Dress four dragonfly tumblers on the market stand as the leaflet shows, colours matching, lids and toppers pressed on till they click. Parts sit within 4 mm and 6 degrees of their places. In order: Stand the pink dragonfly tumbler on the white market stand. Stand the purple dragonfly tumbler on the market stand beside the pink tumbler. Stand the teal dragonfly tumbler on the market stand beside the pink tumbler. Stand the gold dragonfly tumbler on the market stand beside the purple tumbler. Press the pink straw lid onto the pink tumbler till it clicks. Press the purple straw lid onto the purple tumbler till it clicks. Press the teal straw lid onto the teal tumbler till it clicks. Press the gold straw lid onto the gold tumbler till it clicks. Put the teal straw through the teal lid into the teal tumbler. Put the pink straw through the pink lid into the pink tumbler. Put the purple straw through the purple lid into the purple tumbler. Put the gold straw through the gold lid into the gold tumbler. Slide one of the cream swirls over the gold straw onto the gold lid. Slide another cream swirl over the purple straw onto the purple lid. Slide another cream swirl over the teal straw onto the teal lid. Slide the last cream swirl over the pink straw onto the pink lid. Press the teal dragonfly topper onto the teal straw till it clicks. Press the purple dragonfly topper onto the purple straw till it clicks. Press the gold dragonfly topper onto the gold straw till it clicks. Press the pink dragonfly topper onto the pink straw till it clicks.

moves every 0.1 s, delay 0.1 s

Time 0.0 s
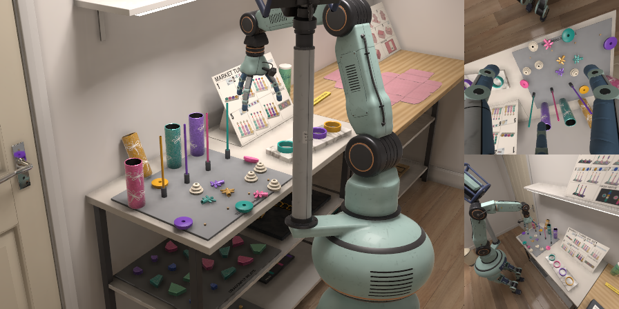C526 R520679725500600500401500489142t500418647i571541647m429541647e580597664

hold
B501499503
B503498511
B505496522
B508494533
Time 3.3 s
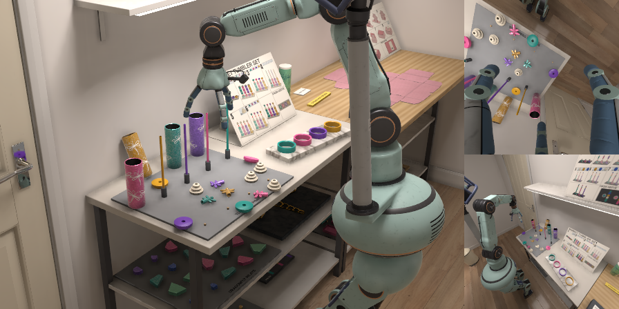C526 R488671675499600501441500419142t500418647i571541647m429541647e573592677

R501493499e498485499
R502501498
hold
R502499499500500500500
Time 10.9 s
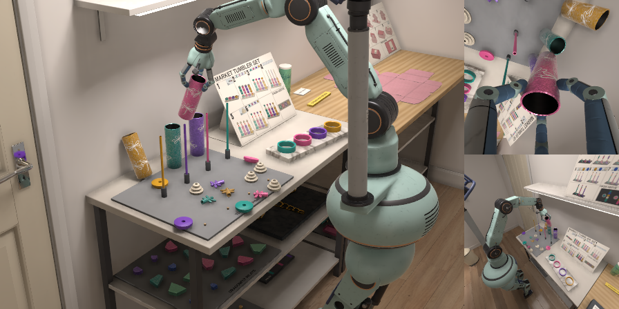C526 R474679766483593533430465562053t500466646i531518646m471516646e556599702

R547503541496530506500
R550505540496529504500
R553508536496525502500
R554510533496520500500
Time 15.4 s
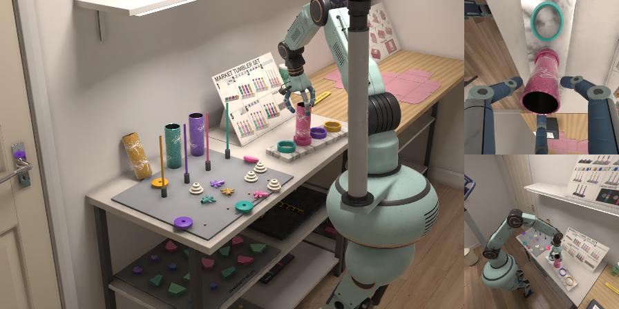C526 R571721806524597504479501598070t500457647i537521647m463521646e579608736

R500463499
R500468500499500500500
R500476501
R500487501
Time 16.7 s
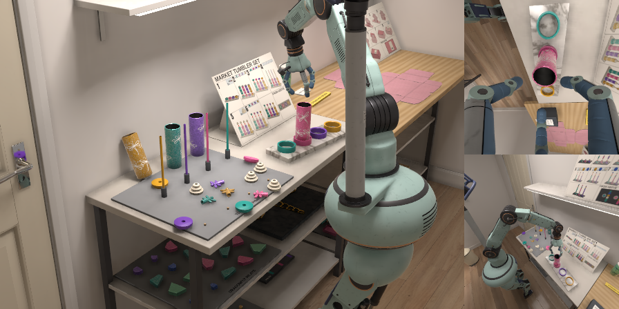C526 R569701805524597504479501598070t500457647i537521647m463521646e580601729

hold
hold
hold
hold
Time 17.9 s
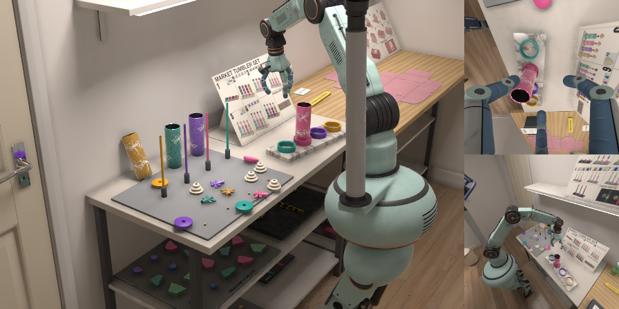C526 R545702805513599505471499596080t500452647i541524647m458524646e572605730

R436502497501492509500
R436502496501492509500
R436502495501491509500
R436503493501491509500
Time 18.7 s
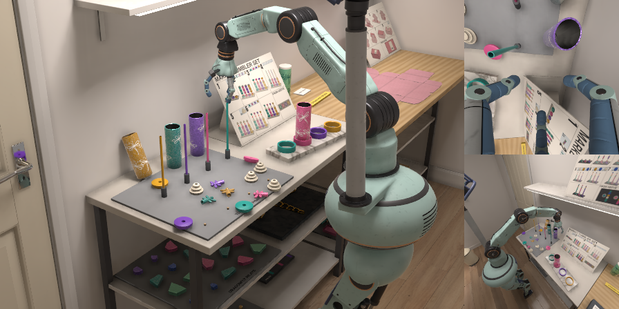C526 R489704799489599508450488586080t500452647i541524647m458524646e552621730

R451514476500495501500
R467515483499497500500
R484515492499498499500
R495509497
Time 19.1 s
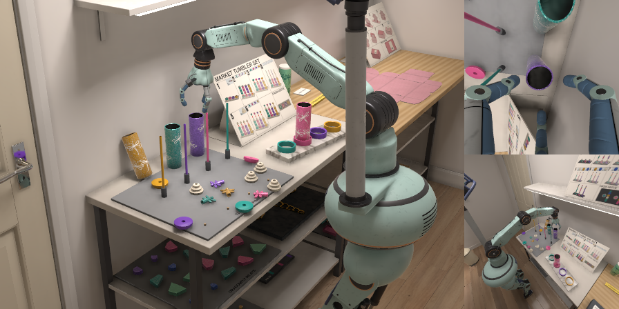C526 R469710790487599506445488582080t500452647i541524647m458524646e541633729

hold
hold
hold
R501508499
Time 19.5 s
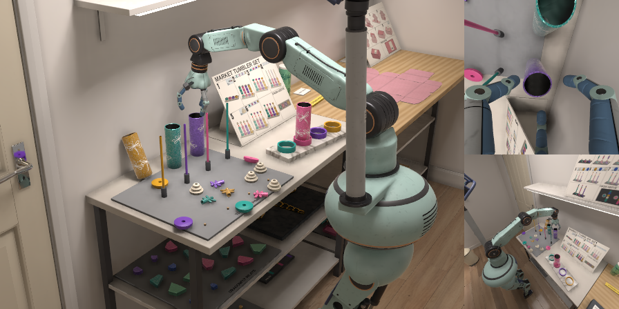C526 R468712789487599506444488582080t500452647i541524647m458524646e540635729

R502516498
R502520498
R502519498
R501517499
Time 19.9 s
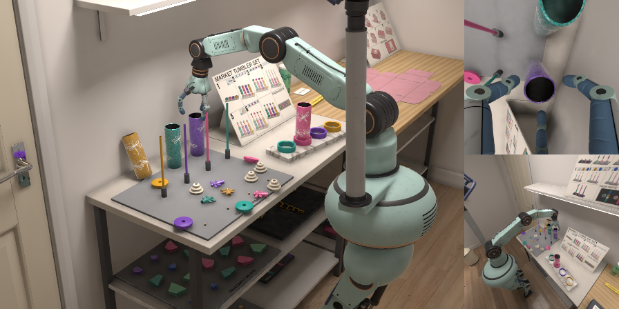C526 R468717788487599506444488582080t500452647i541524647m458524646e540636729

R500514499
R500508500
hold
hold
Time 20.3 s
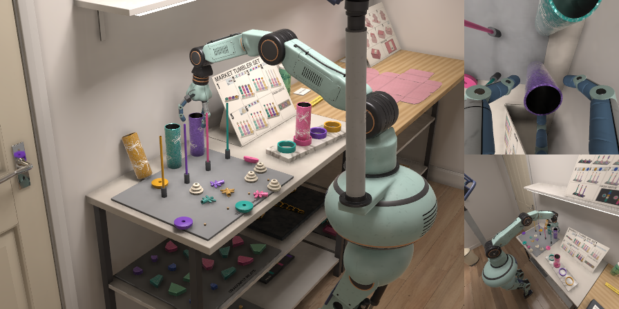C526 R468724788488599505444488582080t500452647i541524647m458524646e539637729

Rt500505500i496498500m505498500
hold
Rt500505500i496498500m504498500
Rt500505500i496497500m504497500
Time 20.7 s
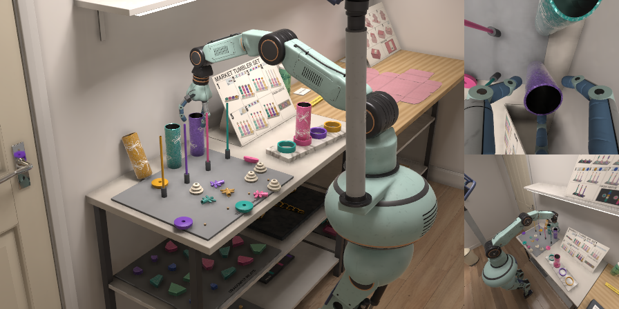C526 R468724788487599506444488582072t500456647i539522647m462522646e539637729

Rt500505500i496497500m504497500
Rt500505500i496497500m504497500
Rt500505500i495498500m504498500
Rt500505500i495498500m504498500
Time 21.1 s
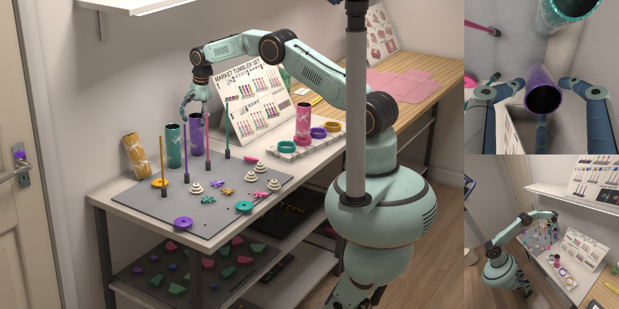C526 R468723788487599506444488582062t500462647i534519647m466519646e539637729

Rt500505500i495498500m504498500
Rt500501500i500499500m504498500
Rm504498500
Rt500507498i491494497m507496498
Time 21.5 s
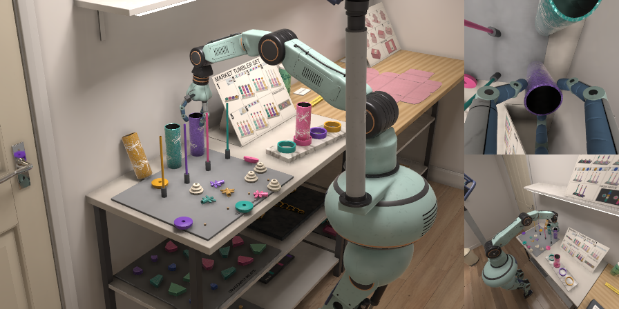C526 R468723788487599506444488582056t500465647i532519647m469518647e539637729

Rt500515496i482490494m514491495
Rt500520493i475486490m521488491
Rm521488491
hold
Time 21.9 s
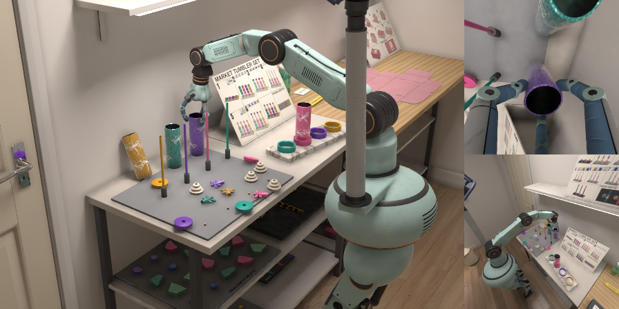C526 R468724788487599506444488582052t500467646i530518646m471517646e539637729

Ri478486491
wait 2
R500486500
R504473502500501500500
R519466508499503499500
R536467516498506498500
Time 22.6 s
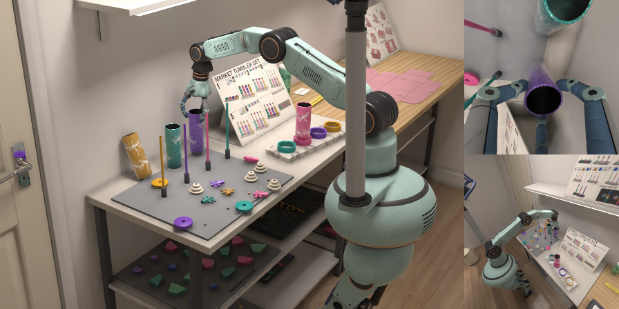C526 R469718788487599506444488582052t500467646i530518646m471517646e540635729

R550472522498508498500
R557478524498509498500
R560484524499510497500
R561487525499510497500
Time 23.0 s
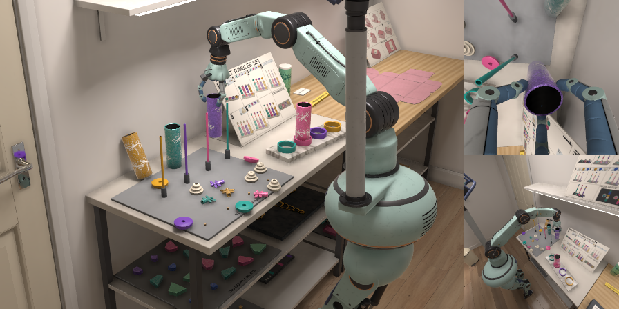C526 R488706797490599504453492588052t500467646i530518646m471517646e551623731

R561490525500510498500i478485491
R562492525501511499500
R562494524502511499500
R562495524502511499500
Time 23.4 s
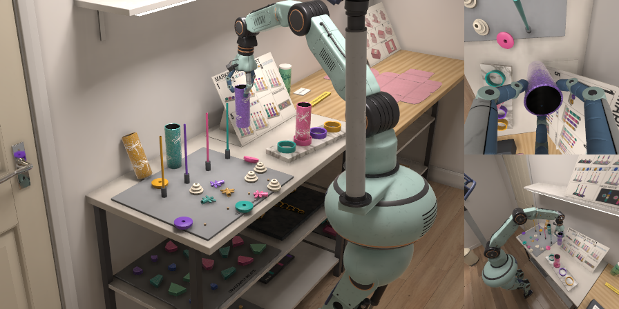C526 R515702808493600506467492594052t500467646i530518646m471517646e564614733

R562497523503512499500
R563498522503512500500
R564499520503513500500
R565500517503513501500
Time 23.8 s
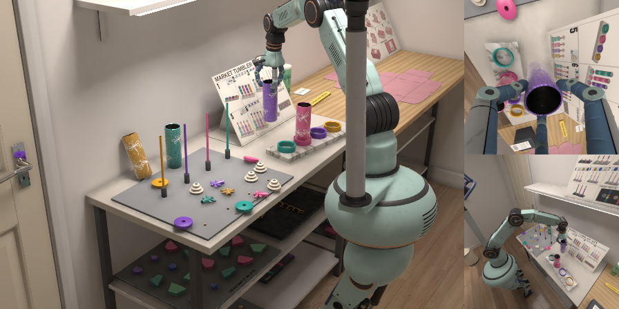C526 R542700818494599510484489598052t500467646i530518646m471517646e576609735

R565502513502514501500
R566505508501516501500
R563511500499516501500
R556516494498515502500
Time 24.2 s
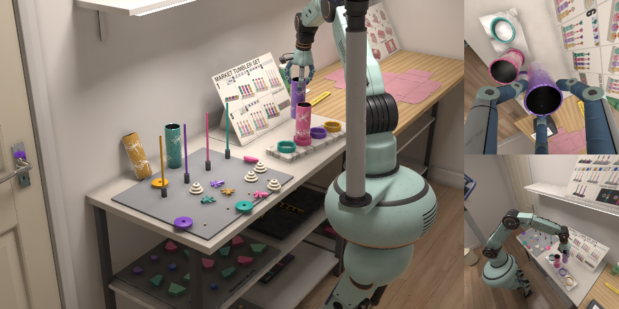C526 R571702824495599514506486599052t500467646i530518646m471517646e588605736

R538518493498511501500
R519518495498507500500
R507512498
R501505499i479484491
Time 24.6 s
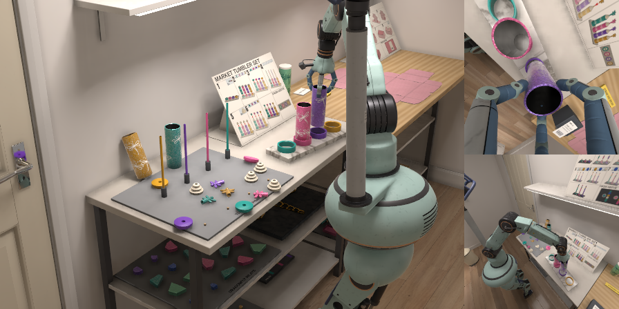C526 R589709822495599512523489597052t500467646i530518646m471517646e595605737

R500501499
hold
hold
hold
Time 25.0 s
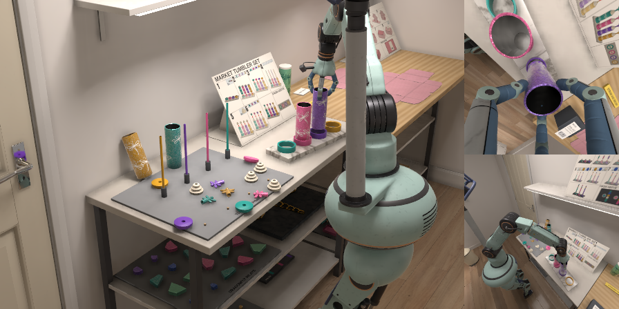C526 R589711821495599512523490597052t500467646i530518646m471517646e595606738

R500504500
R500508500
R500511500499500501500
R500512500
R500513500500500500500
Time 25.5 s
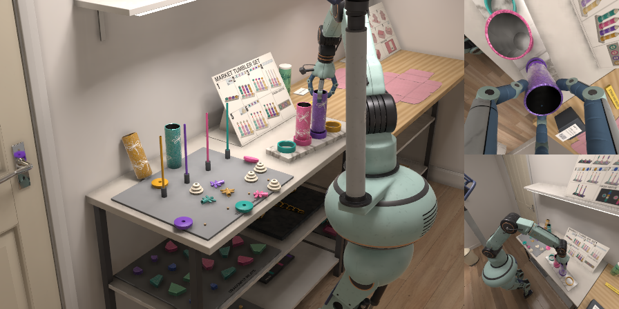C526 R589714821495599511523490597052t500467646i530518646m471517646e595607739

R500513500
R500510500
R500508500
hold
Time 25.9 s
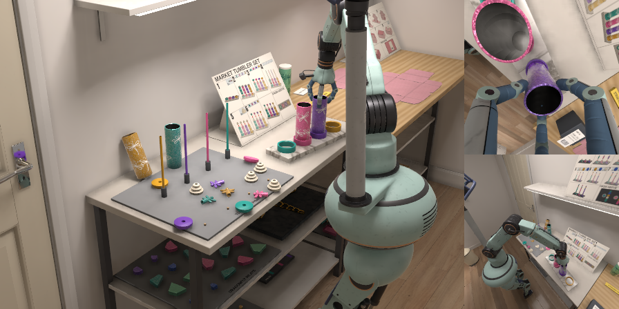C526 R589719821495599511523490597052t500467646i530518646m471517646e595609741

R500501500
R500501500
hold
Rt500514496i483489494m515491495
R500501500t500505499i494496499m505497499
Rt500499500i501500500m499500500
Rt500497500i503501500m497501500
Rt500495500i504502500m496502500
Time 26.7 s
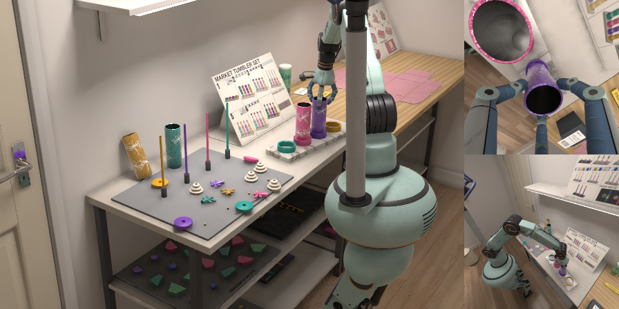C526 R589720821495599511523490597055t500465647i532518647m470518646e595610742

Rt500492500i506504500m493504500
Rt500494500i503502500
R500500500t500497500m497502501
hold
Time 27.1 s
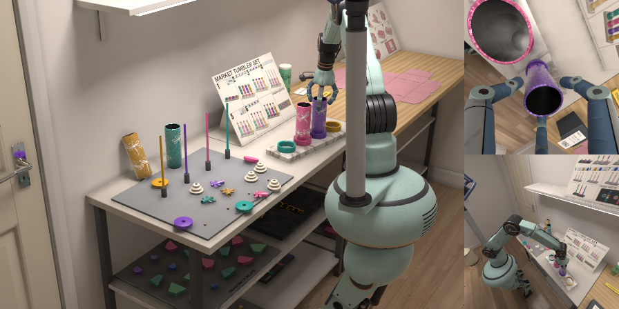C526 R589720821495599511523490597069t500458647i537521647m464521646e595610742

hold
R500487500
R498473499t500494500i505503500m495503500
R490464496499498500500
R478463492498495499500
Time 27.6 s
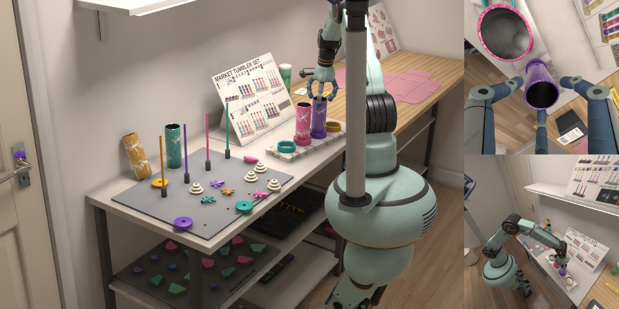C526 R589717821495599511523490597069t500457647i537521647m463521647e595607740

R462469486498491498500
R449477481497488498500
R443484478496487499500
R442487478497487499500
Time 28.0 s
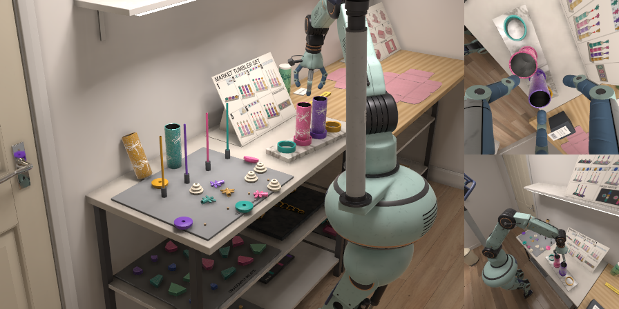C526 R574702815496600508511493599080t500452647i541524647m459524647e589602733

R442490477498488499500
R441492476498488500500
R442494476498488500500
R442495476499488500500
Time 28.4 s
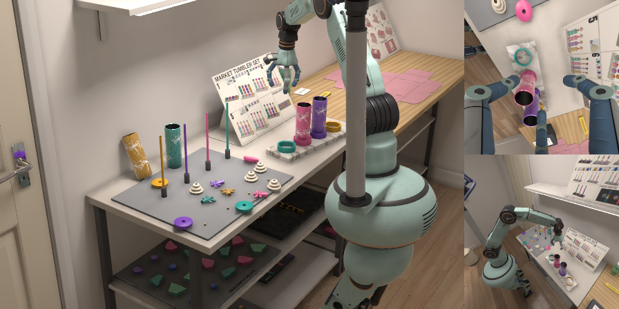C526 R548697805497600504492496600080t500452647i541524647m459524647e579601728

R442496476500488501500
R442496476500488502500
R442498475500489502500
R442500475501489502500
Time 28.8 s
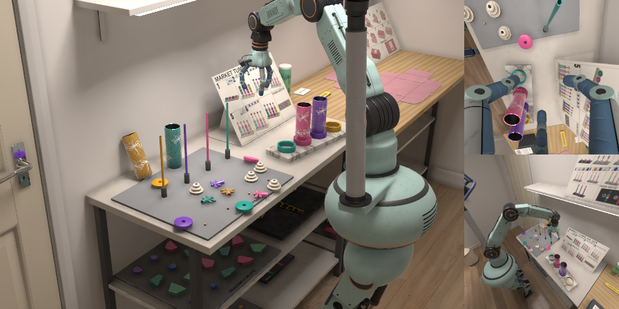C526 R523695794496600503474496597080t500452647i541524647m459524647e569602724

R441501475502489502500
R442502476502490502500
R442506476503490503500
R443509476503489503500
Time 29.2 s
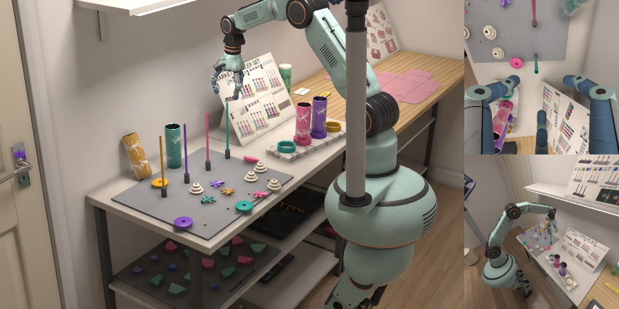C526 R497695784494600504460494591080t500452647i541524647m459524647e558607720

R443512476503489503500
R442515476504490503500
R444518476504490503500
R446520475503491502500
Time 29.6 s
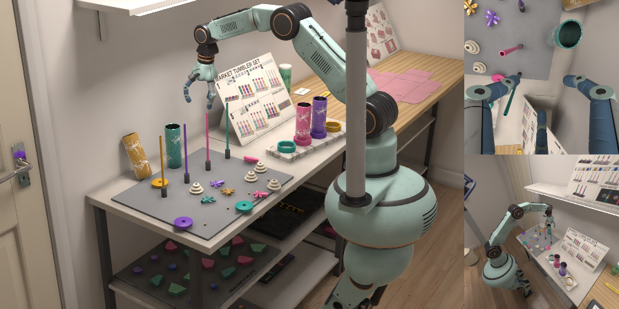C526 R472700773489599508446487583080t500452647i541524647m459524647e546615717

R452519479500493501500
R460518483499495500500
R475517491499497499500
R489515496
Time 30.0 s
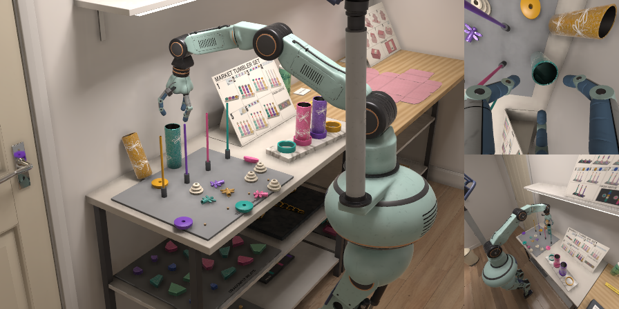C526 R451708764488599508437486577080t500452647i541524647m459524647e533631715

R497509499
hold
hold
hold
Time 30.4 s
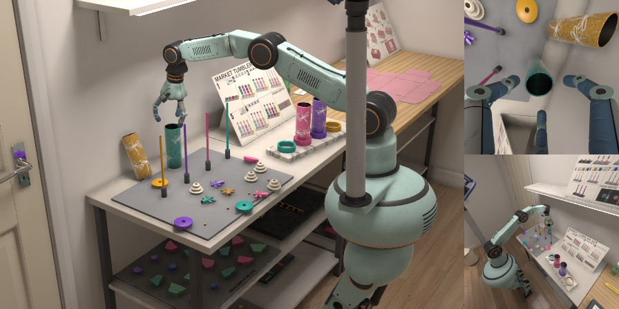C526 R448712763488599507436487576080t500452647i541524647m459524647e530636715

R500512500499500500500
R501523499
R501527499
R500522499
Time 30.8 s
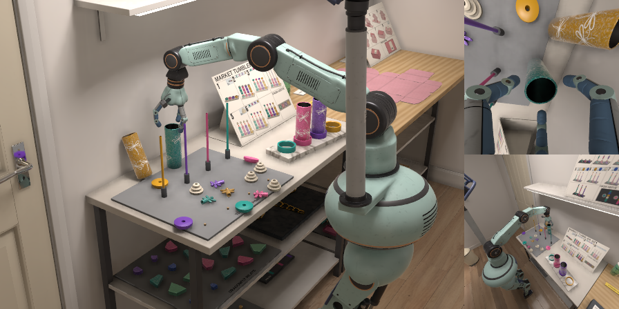C526 R448719762488599507436487576080t500452647i541524647m459524647e529638716

R500513500
R500504500
hold
Rt500505500i496498500m504497500
hold
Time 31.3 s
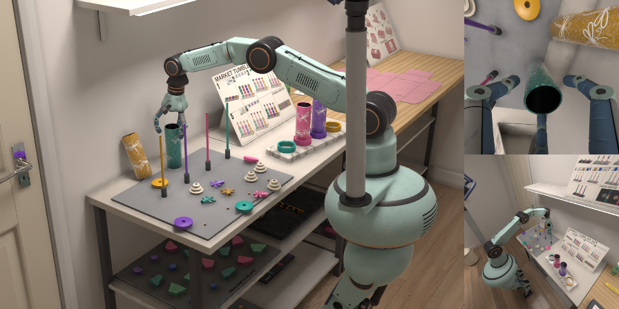C526 R448723762488599507436487576080t500452647i541524647m459524647e529640716

Rt500505500i496498500m504497500
Rt500505500i496498500m505497500
Rt500505500i496497500m505497500
Rt500505500i496497500m505497500
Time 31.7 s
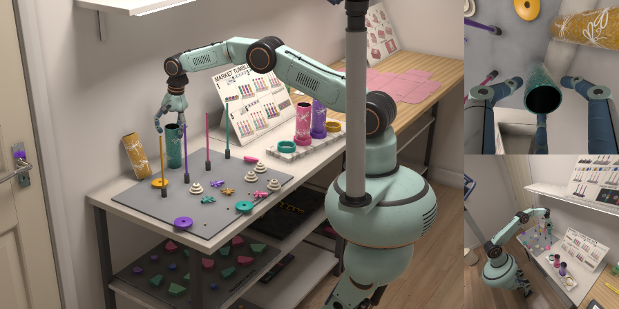C526 R448723762488599507436487576069t500458647i537521647m463521647e529640716

Rt500505500i495497500m505497500
Rt500505500i495498500m505497500
Rt500505500i495498500m505497500
Rt500501500i499500500m505497500
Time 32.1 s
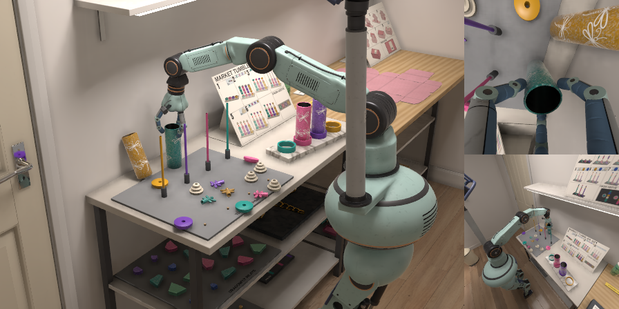C526 R448723762488599507436487576057t500464647i533518647m469518647e529640716

Rt500507498i492495497m509495497
Rt500513496i483490494m516491494
Rt500519493i476486490m523487489
Ri477487491
hold
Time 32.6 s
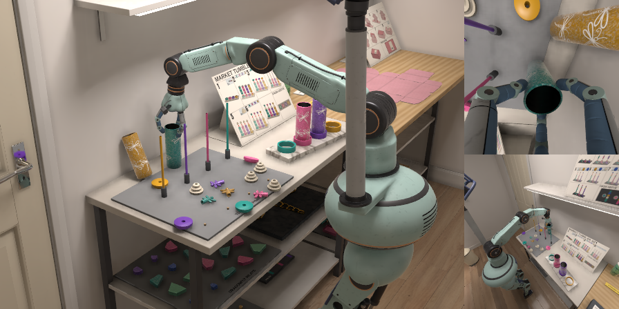C526 R448723762488599507436487576052t500466646i530518646m472516646e529640716

Rm521488491
hold
R500498500
R500487500
R502475502
R513468510501502501500
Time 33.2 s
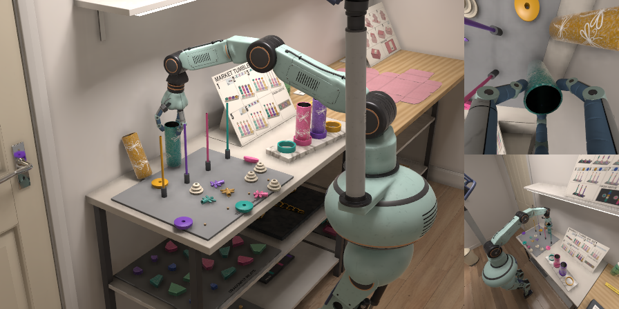C526 R448720762488599507436487576051t500466646i530518646m472516646e529639716

R526466521501505501500
R538467529501507501500
R544471532502509502500
R548474532502510502500
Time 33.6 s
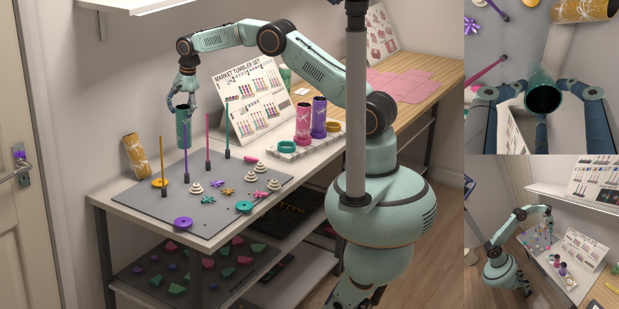C526 R460706772487599509443485581051t500466646i530518646m472516646e537626718

R550477532501511501500
R552481530501511501500
R555484527501512501500
R558487522500512501500
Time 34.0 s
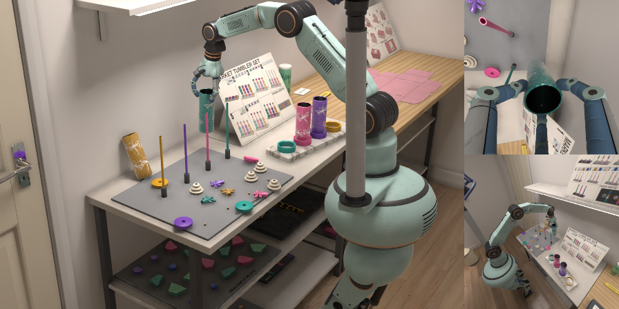C526 R482697786486598514457481588051t500466646i530518646m472516646e551612720

R560492518499512500500
R561497512499512499500i478486491
R561501507498512499500
R563505502497512499500
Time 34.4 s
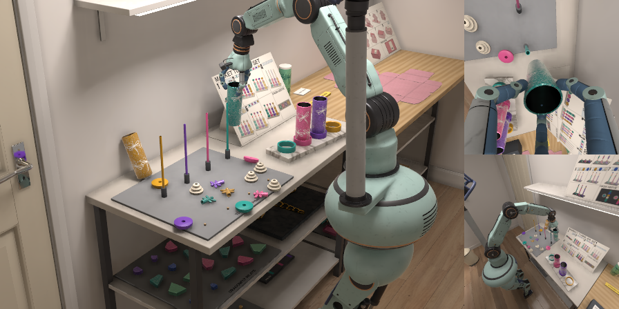C526 R509695793487598515474482595051t500466646i531517646m472516646e564602719

R563509499497511498500
R562512497497511498500
R560515495498512498500
R556520494498512498500
